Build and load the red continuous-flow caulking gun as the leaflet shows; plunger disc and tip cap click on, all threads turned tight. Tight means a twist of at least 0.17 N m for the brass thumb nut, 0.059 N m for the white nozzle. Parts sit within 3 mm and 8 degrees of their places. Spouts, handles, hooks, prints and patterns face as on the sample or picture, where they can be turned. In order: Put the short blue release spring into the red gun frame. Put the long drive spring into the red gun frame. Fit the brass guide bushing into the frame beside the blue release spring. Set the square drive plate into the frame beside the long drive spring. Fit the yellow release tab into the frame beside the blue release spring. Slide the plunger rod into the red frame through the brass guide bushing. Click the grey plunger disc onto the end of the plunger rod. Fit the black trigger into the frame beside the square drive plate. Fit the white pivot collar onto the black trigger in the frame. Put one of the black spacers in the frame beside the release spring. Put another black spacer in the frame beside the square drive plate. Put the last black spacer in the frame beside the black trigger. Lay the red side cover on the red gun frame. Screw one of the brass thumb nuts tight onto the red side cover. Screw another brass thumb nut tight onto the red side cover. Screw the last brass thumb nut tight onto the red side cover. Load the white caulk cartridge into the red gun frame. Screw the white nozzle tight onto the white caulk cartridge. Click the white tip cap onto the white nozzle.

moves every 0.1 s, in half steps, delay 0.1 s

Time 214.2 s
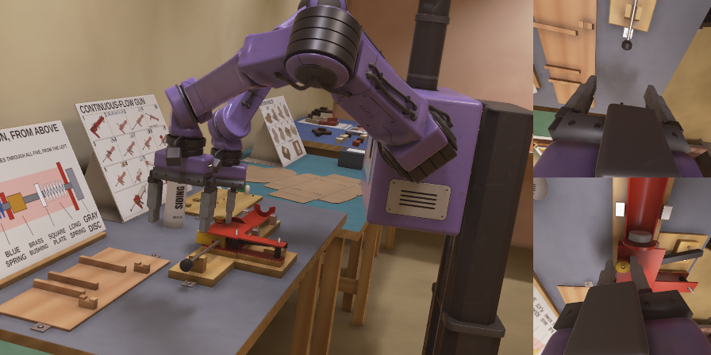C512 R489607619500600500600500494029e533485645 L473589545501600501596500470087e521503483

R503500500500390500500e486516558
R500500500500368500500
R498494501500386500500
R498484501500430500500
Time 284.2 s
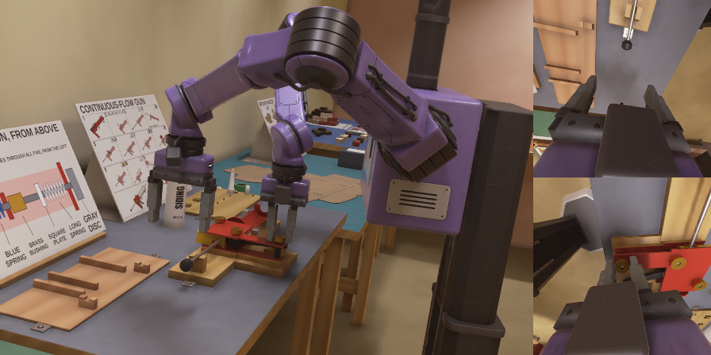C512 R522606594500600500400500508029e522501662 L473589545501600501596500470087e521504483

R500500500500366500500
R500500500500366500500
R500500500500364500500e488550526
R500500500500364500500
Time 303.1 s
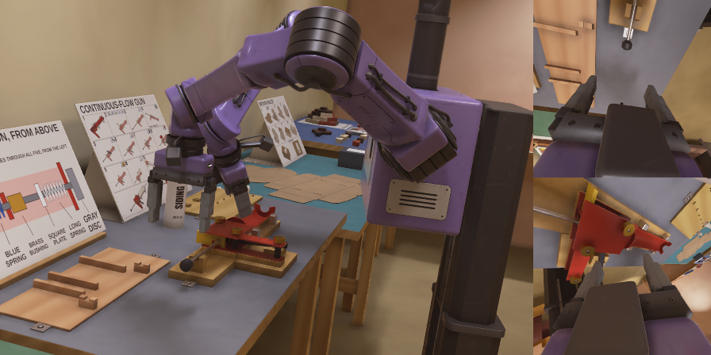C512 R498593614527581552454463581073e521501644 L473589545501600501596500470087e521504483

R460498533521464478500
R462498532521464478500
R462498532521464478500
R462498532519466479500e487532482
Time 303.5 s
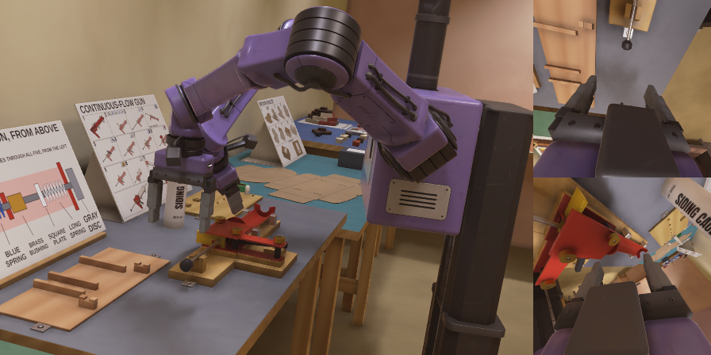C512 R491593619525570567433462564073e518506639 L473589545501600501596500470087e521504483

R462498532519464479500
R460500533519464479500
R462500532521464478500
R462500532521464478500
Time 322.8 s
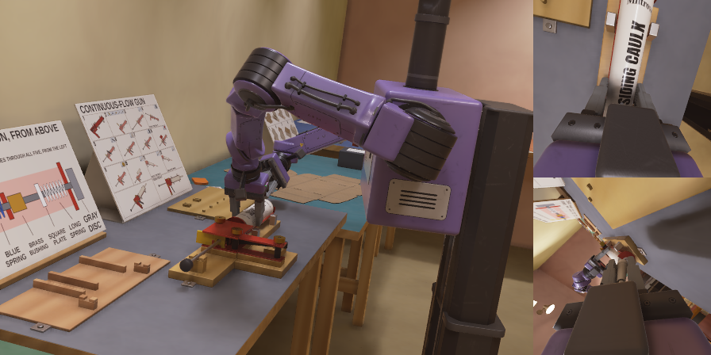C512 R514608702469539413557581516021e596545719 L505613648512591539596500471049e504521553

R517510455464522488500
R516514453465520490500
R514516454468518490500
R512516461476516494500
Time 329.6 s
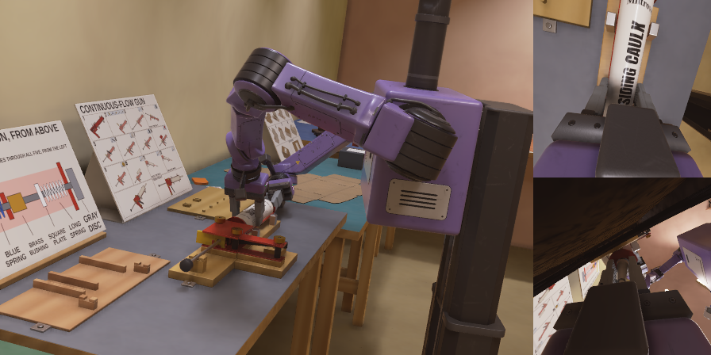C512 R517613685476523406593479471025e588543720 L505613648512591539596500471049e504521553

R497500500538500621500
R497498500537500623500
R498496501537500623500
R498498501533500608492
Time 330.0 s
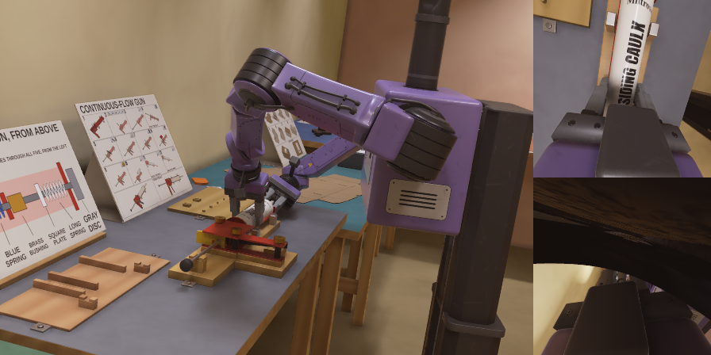C512 R517613685460520411582552475025e598545718 L505613648512591539596500471049e504521553

R498500501512500539500
R500500500488500458500
R502502499470500398500
R503502497463500374500
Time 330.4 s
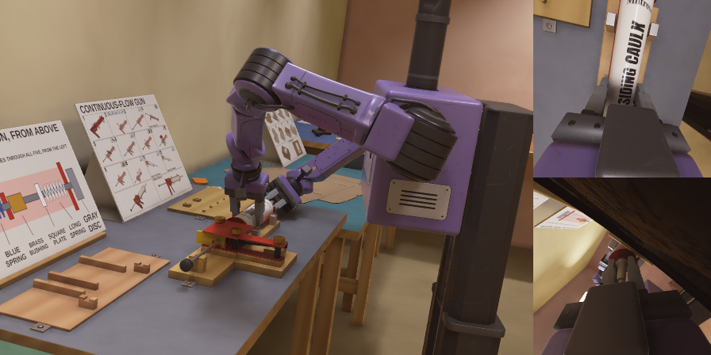C512 R517613685457518412573565477021e600546718 L505613648512591539596500471049e504521553

R503502497460500370500
R503500497460500370500
R503500497460500370500
R503498497461500369500
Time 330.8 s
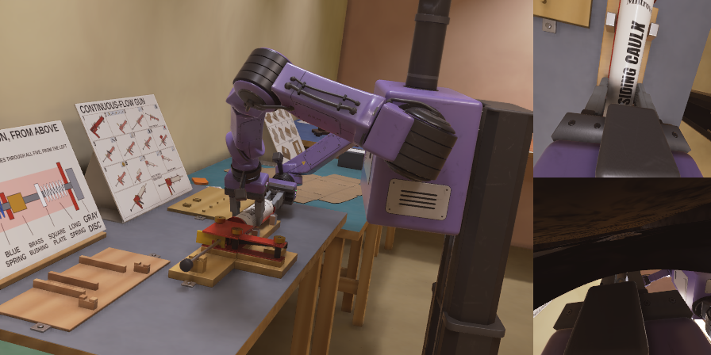C512 R517613685473523406595491470021e593544719 L506613648512591539596500471049e504521553

R503498497461498369500
R503498497465498383510
R502500499486498455504
R499500498512500537500
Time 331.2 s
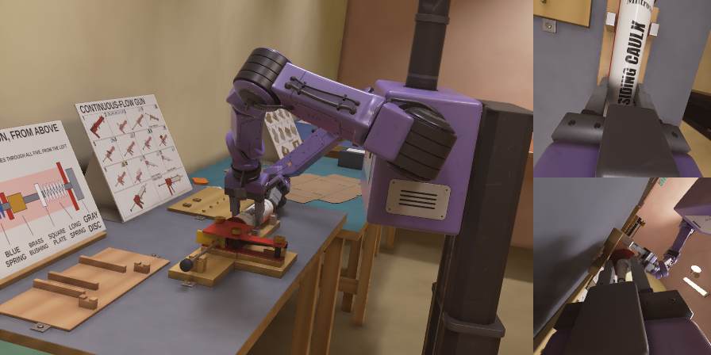C512 R518613685488515402563424481031e580543720 L505613648512591539596500471049e504521553

R497500500532500601500
R497500500539502626500
R498500501540500630500
R498500501542500632500
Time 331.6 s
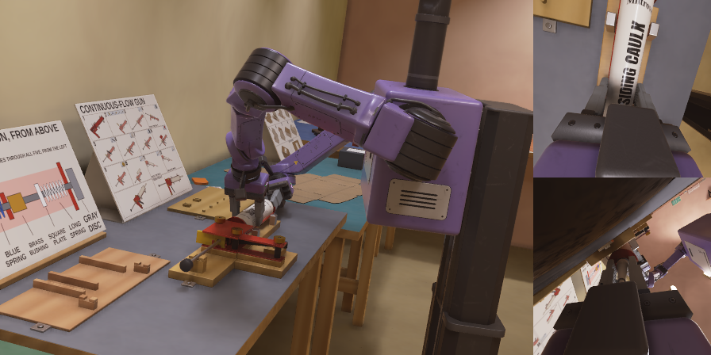C512 R517613684478522405591470472025e586543720 L505613648512591539596500471049e504521553

R496498501542500632500e555502494
R497500500540500630500
R496498501540500630500
R498498501536500618492
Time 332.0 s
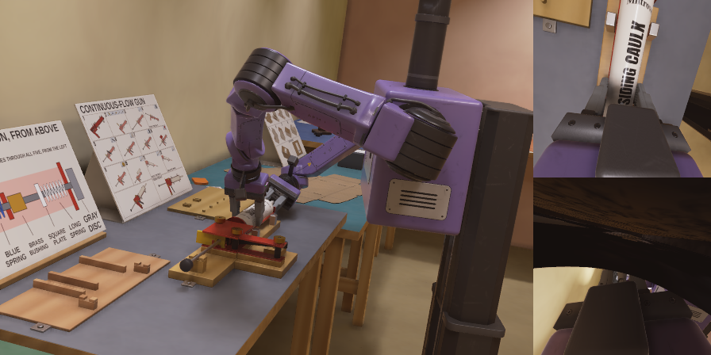C512 R517613685461521410584548474025e597544718 L505613648512591539596500471049e504521553

R500498500515500550500
R502500499490500469500
R502500499472500406500
R503500497465500383500
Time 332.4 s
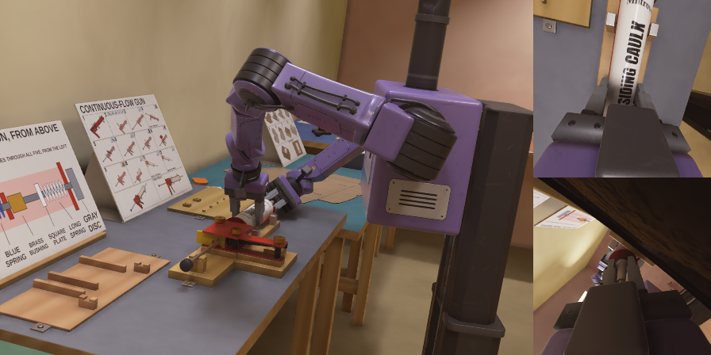C512 R516613685456517412571567478021e599545718 L505613648512591539596500471049e504521553

R503500497463500377500
R503500497462500379500
R503500497462500379500
R503498497462500379500
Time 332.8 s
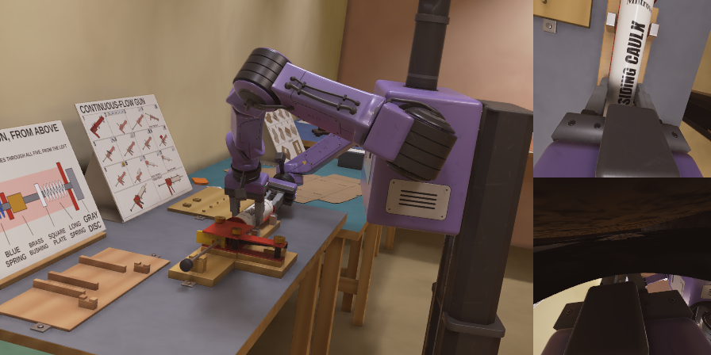C512 R517613685472523407595498470021e593543719 L505613648512591539596500471049e504521553

R503498497463500377500
R503498497465500386500
R503498497476500418500
R502498499
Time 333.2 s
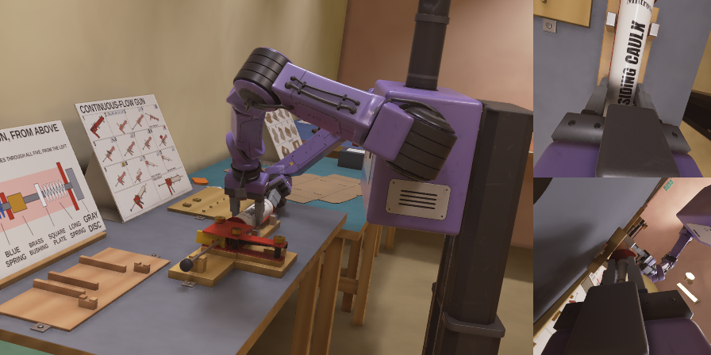C512 R517613684486517402570432478021e582544720 L505613648512591539596500471049e504521553

R502498499496500485500
hold
hold
hold
R500500500513500541510
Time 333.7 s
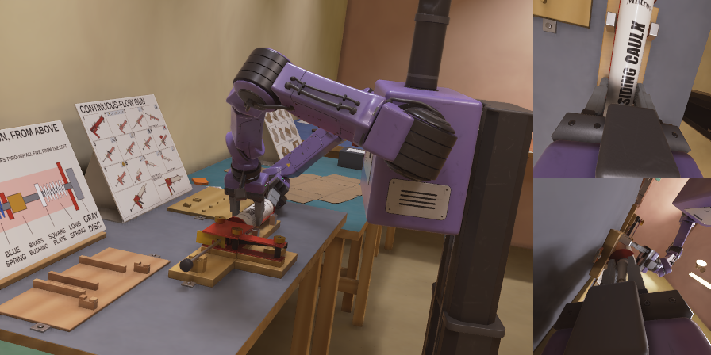C512 R517613684488515402561423481021e579544720 L505613648512591539596500471049e504521553

R499500498525500580504
R497502500535500611500
R497500500537500620500
R498500501538500621500
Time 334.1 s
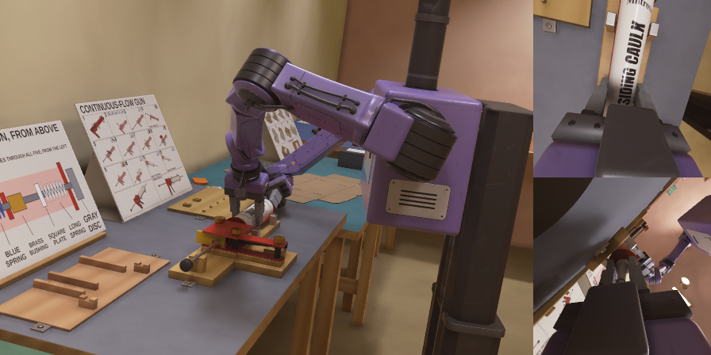C512 R517613684482520404584452474025e585543720 L505613648512591539596500471049e504521553

R498500501538500621500
R498500501538498621500
R496498501538498621500
R496498501537500623500
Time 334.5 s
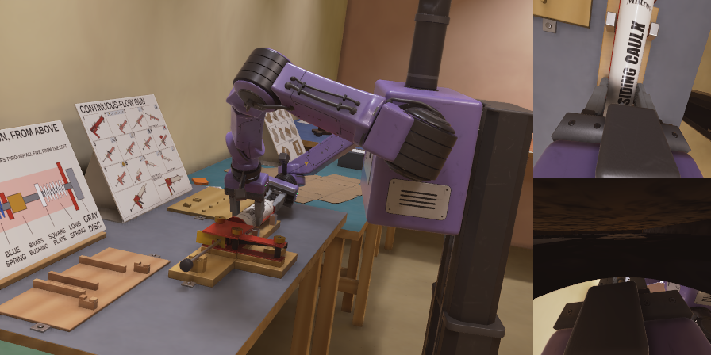C512 R517613685465523409592525471025e596544719 L505613648512591539596500471049e504521553

R497498500533500608492
R500500500512500539500
R502500499490500459500
R503500497470500398500
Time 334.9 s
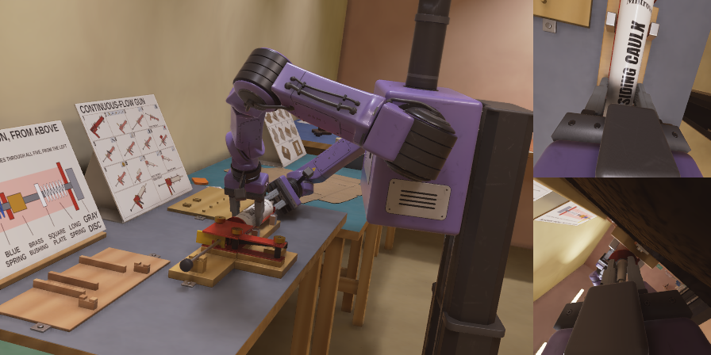C512 R516613685454515413561577481021e599546718 L505613648512591539596500471049e504521553

R503500497462500376500
R505500496460500370500
R503500497460500370500
R505498496460500370500
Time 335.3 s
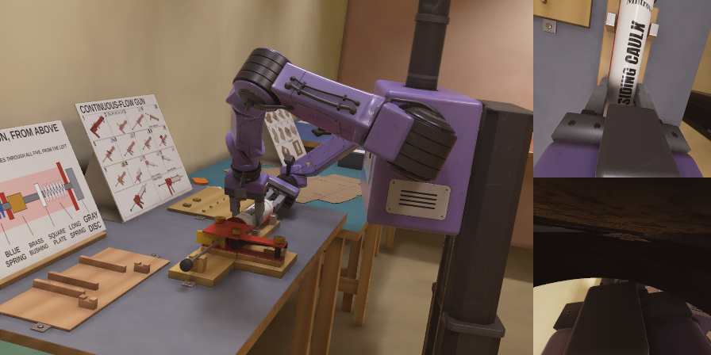C512 R517613685466523409593521471021e595544719 L505613648512591540596500471049e504521553

R503498497460500370500
R503496497460500370500
R503496497464500382510
R502498499486498455504
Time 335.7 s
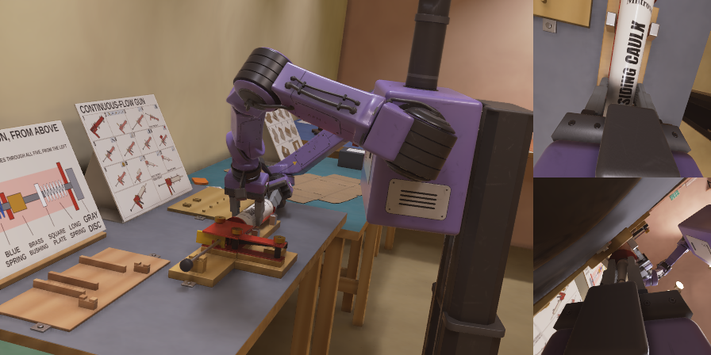C512 R517613684483519403579444476021e583543720 L505613648512591539596500471049e504521553

R500500500512500537500
R497502500532500601500
R499500498539500626500
R497500500540500630500
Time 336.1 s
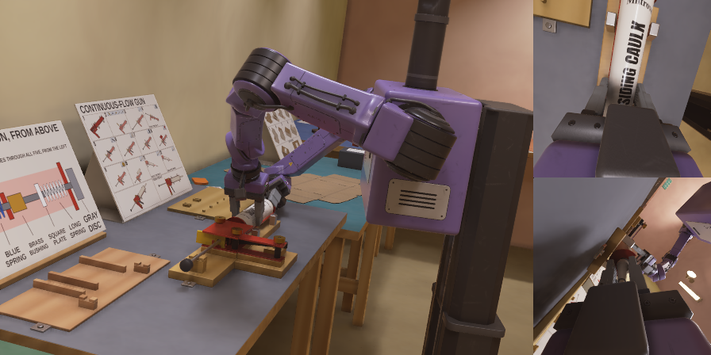C512 R517613684484519403578443476025e583543720 L505613648512591539596500471049e504521553

R496500501540500630500
R496500501540500630500
R498500501542500632500e542504494
R498498501542500632500
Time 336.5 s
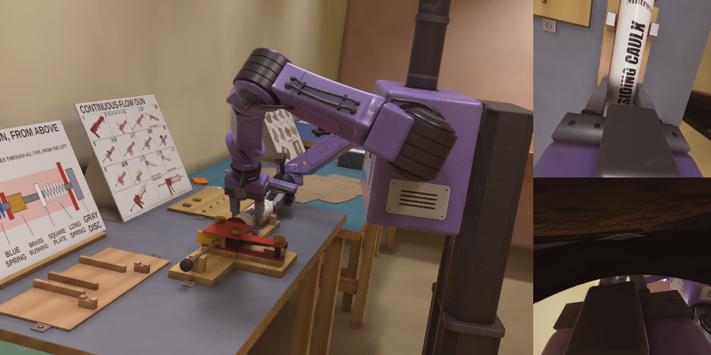C512 R516613684467523408594520471025e595544719 L505613648512591539596500471049e504521553

R498498501537500617492
R499498498514500548500
R502500499490500469500
R502500499472500406500
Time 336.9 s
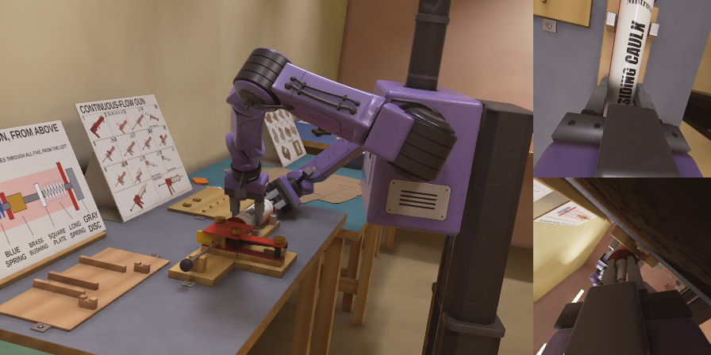C512 R516613684454515413561577481021e599545718 L505613648512591539596500471049e504521553

R503500497464500384500
R503500497462500379500
R503500497462500379500
R503498497463500377500
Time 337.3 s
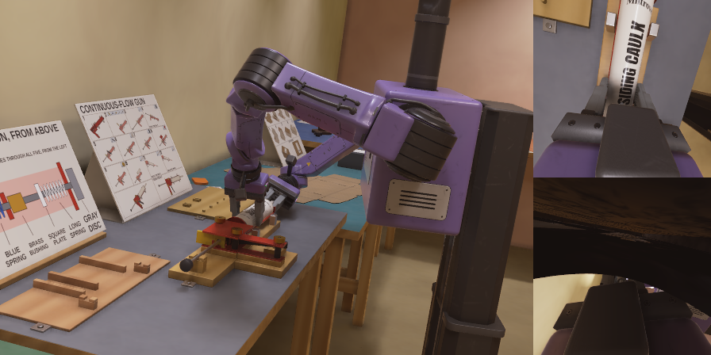C512 R517613684466522409592526471021e595543719 L505613648512591539596500471049e504521553

R503498497464500379500
R503498497464500379500
R503498497465500386500
R502498499475500417500
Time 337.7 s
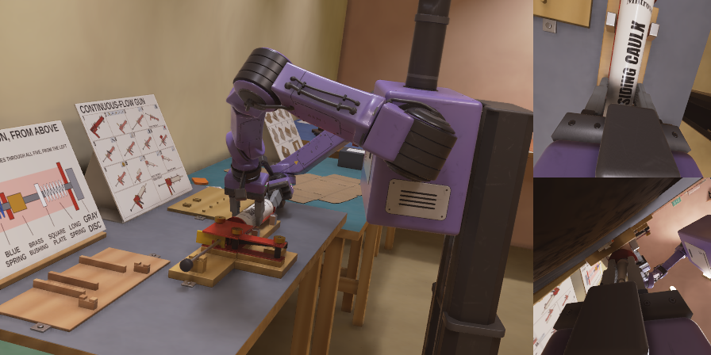C512 R517613684482520404584453474021e585543720 L505613648512591539596500471049e504521553

hold
hold
hold
hold
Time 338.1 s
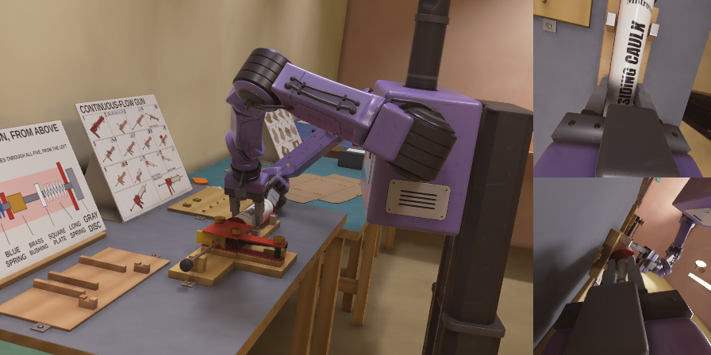C512 R517613684488515402562424481021e579544720 L505613648512591539596500471049e504521553

R500500500512500539510
R499500498525500580504
R499500498535500611500
R497500500537500620500
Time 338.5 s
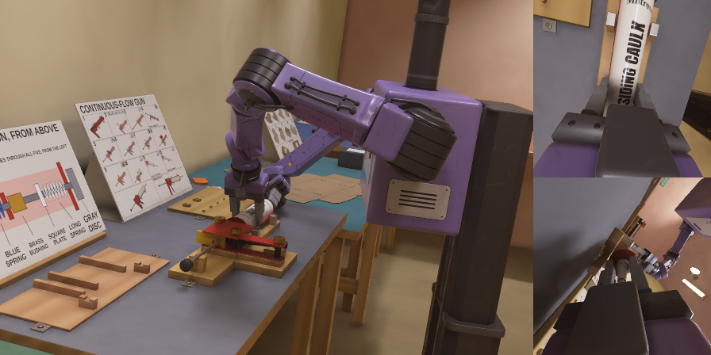C512 R517613684485518403574437477025e582544720 L505613648512591539596500471049e504521553

R496500501538500621500
R497500503537500623500
R498500501537500623500
R498498501538500621500
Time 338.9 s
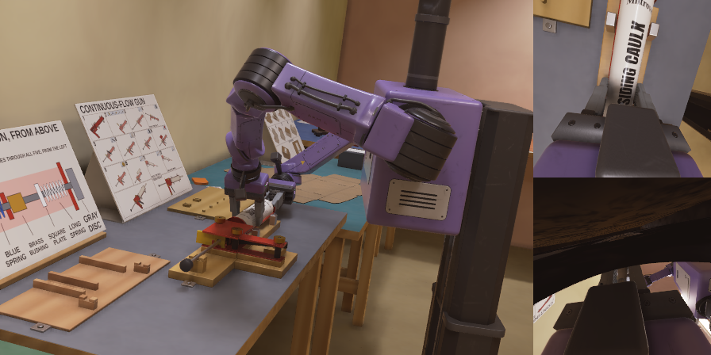C512 R517613684470523408595507470025e593544719 L505613648512591539596500471049e504521553

R497498500538500621500
R497498500534500607492
R500500500512500539500
R502500499487500459500
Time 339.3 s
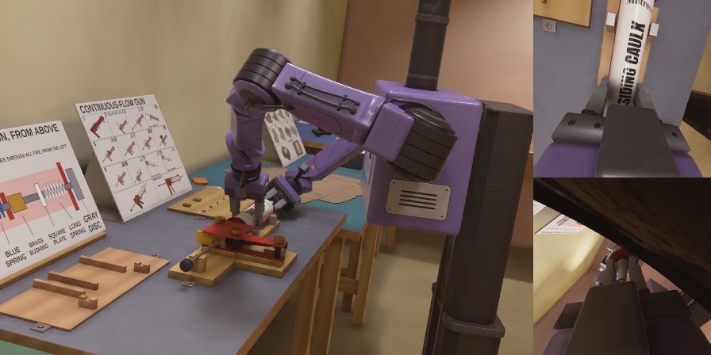C512 R516613684455516412566572480021e599545718 L505613648512591539596500471049e504521553

R503500497470500398500
R503500497462500376500
R503500497460500370500
R503500497460500370500
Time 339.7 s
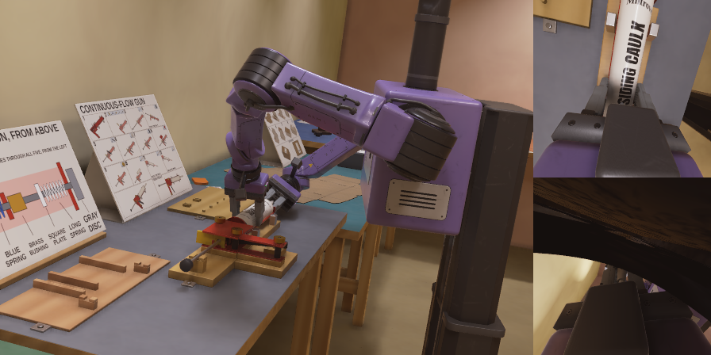C512 R516613684462522410588540473021e597544718 L505613648512591540596500471049e504521553

R503498497460500370500
R503498497460500370500
R503498497461500369500
R503498497464500382510
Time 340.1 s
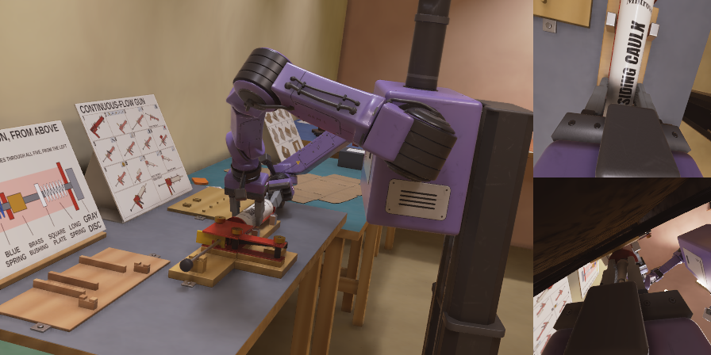C512 R517613684480521404588461473021e587543720 L505613648512591539596500471049e504521553

R502498499486500455504
R499500498511500538500
R499500498532500601500
R500500500539500626500
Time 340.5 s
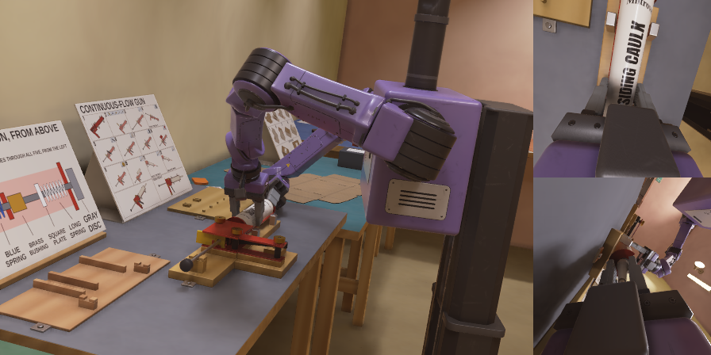C512 R517613684487516402568429479025e580544720 L505613648512591539596500471049e504521553

R498500501542500632500
R496500501542500632500
R496500501540500630500e552500493
R496498501540500630500
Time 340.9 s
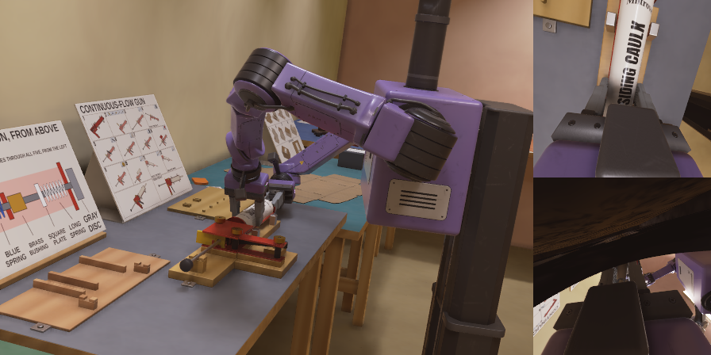C512 R517613684471523407596500471025e592544719 L505613648512591539596500471049e504521553

R498498501540500630500
R498498501537500617492
R500500500515500550500
R502500499490500469500
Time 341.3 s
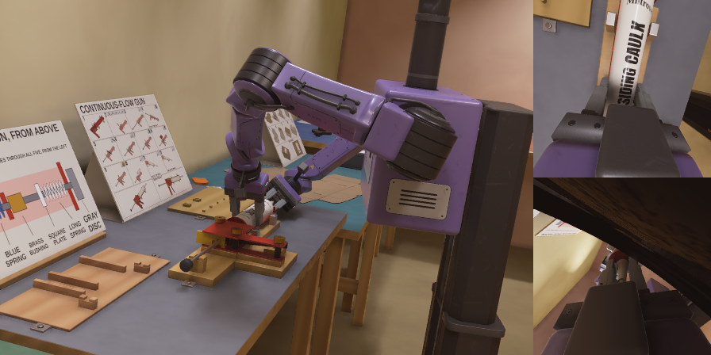C512 R516613684455517412567571479025e598544718 L505613648512591539596500471049e504521553

R502500499472500406500
R503500497465500383500
R503500497463500380500
R503500497462500379500
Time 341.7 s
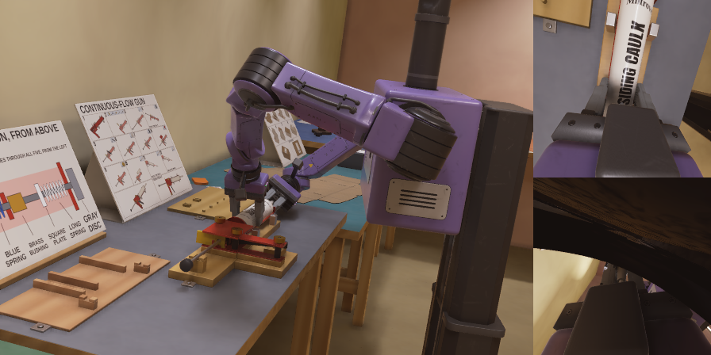C512 R516613684462521410586543473021e597544718 L505613648512591540596500471049e504521553

R503500497462500379500
R503498497463500377500
R503498497464500379500
R503498497467500385500
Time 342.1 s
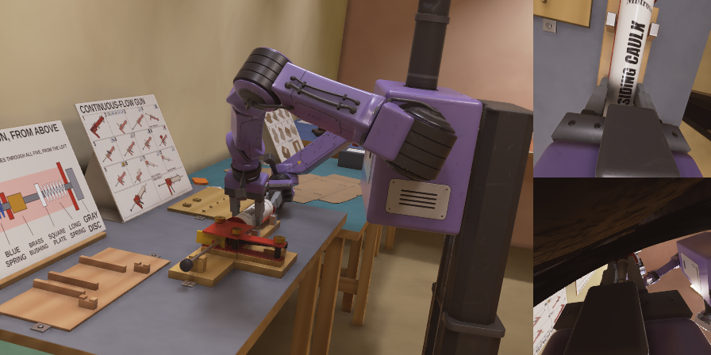C512 R517613684478522405591470472021e588543720 L505613648512591539596500471049e504521553

R500498497476500418500
R500498497487500456500
hold
hold
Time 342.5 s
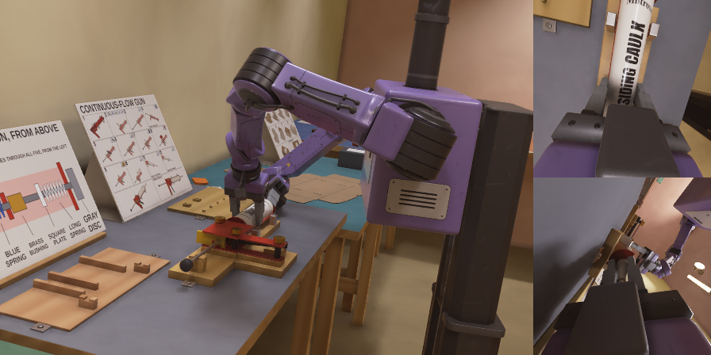C512 R517613684488515402562424481021e579544720 L505613648512591539596500471049e504521553

hold
R500500500512500539510
R499500498525500580504
R497500500534500612500
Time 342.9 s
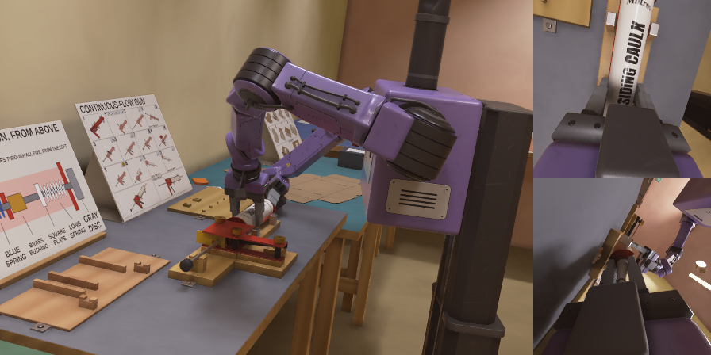C512 R517613684488516402564426480031e579544720 L505613648512591539596500471049e504521553

R497500500537500620500
R498502501538500621500
R497500503538500621500
R498500501538500621500
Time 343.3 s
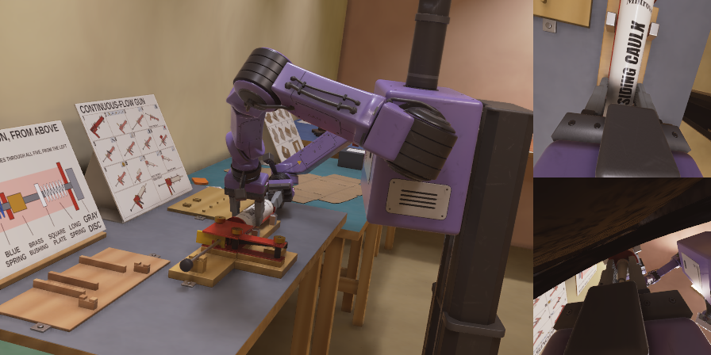C512 R517613684474523406595488471025e591543719 L505613648512591539596500471049e504521553

R497498500537500623500e535504495
R497498500537500623500
R498498501534500610492
R498498501513500538500
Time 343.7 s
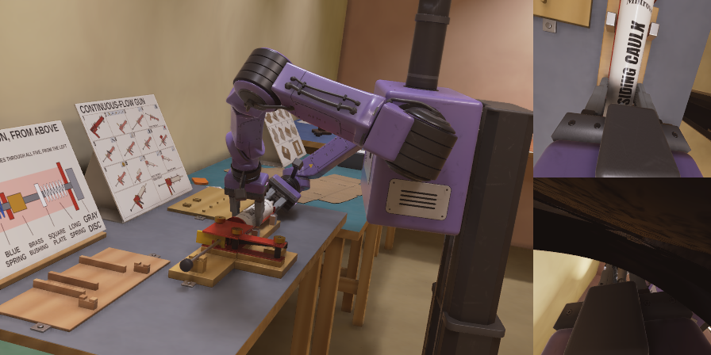C512 R516613684458519411577559476025e598544718 L505613648512591539596500471049e504521553

R502500499488500458500
R502500499470500398500
R503502497462500376500
R503500497460500370500
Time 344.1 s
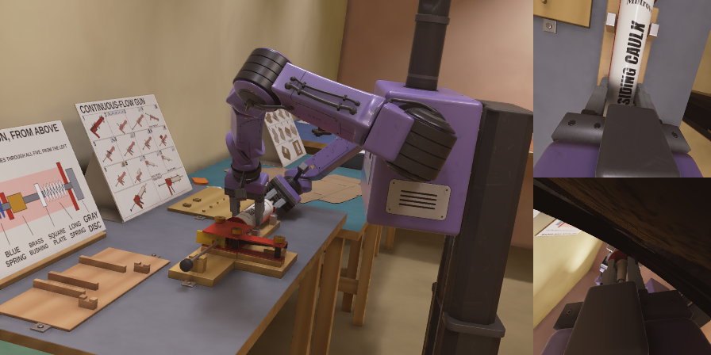C512 R516613684458519411578557476021e598544718 L505613648512591540596500471049e504521553

R503500497460500370500
R503498497460500370500
R503498497461500369500
R503498497461500369500
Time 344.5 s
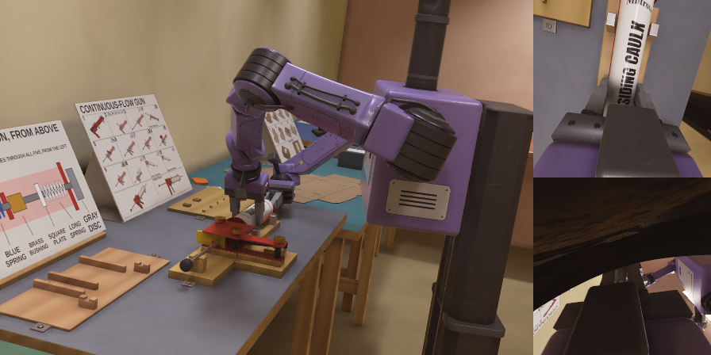C512 R517613684476522406594481471021e589543719 L505613648512591539596500471049e504521553

R503498497465500383510
R502498499486500455504
R500500500512500537500
R500502500532500601500
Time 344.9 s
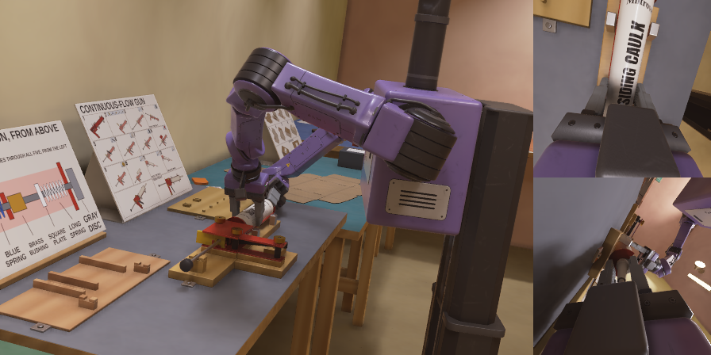C512 R517613683488515402563424481029e579544720 L505613648512591539596500471049e504521553

R497500500539500626500
R497500500540500630500
R496500501540500630500
R497500503540500630500
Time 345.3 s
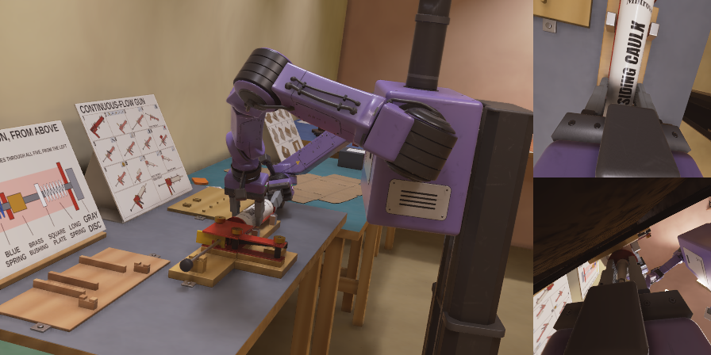C512 R517613683476523406594480471025e589543719 L505613648512591539596500471049e504521553

R497498503542500632500e542502494
R497498500542500632500
R499498498536500618492
R499500498514500548500
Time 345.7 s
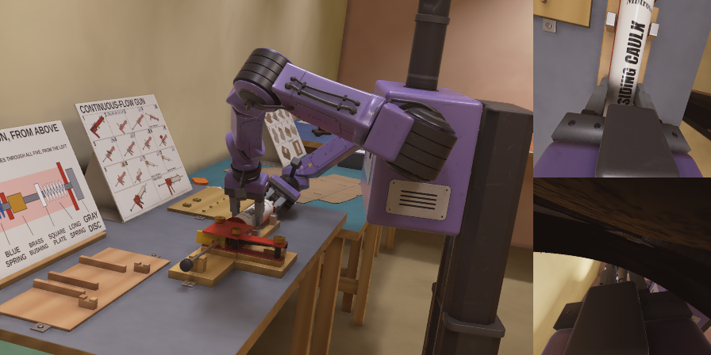C512 R516613684459519411579557476025e597544718 L505613648512591539596500471049e504521553

R500500500490500469500
R502500499472500406500
R502500499465500383500
R503500497463500377500
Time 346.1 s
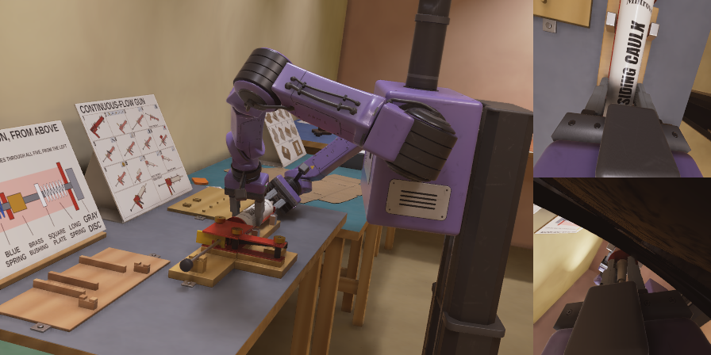C512 R516613684458519411577560476021e597544718 L505613648512591539596500471049e504521553

R503500497462500379500
R504500499462500379500
R504498499464500379500
R503498497464500379500
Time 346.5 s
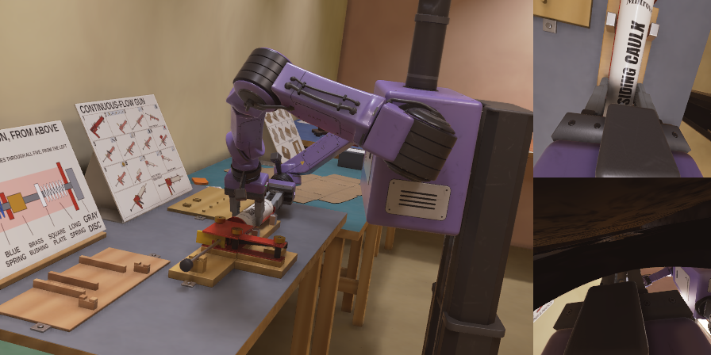C512 R517613683474523406595489471021e590543719 L505613648512591539596500471049e504521553

R503498497467500385500
R502498499475500417500
hold
hold
